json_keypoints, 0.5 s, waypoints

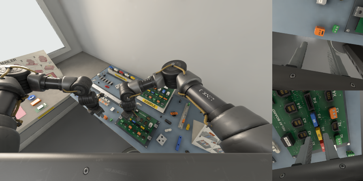R 384 44 95, 0 0 -100, -79 61 0, 25. L 395 261 117, 0 0 -100, -61 -79 0, 45. Base. Head 0 52. Camera 125 1 739, 62 0 -79, 0 -100 0
{"right": {"points": [384.4, 43.8, 214.5, 401.8, 30.5, 94.4, 366.6, 57.9, 94.6]}, "left": {"points": [394.8, 261.0, 237.3, 374.7, 235.5, 117.4, 414.3, 286.5, 117.3]}, "base": [0.0, 0.0, 0.000], "head": [0.001, 0.906]}

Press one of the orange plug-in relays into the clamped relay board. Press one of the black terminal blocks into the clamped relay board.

{"right": {"points": [377.8, -46.6, 251.0, 381.0, -78.5, 130.9, 374.7, -14.2, 131.0]}, "left": {"points": [395.0, 261.1, 237.1, 375.0, 235.5, 117.2, 414.6, 286.5, 117.1]}}
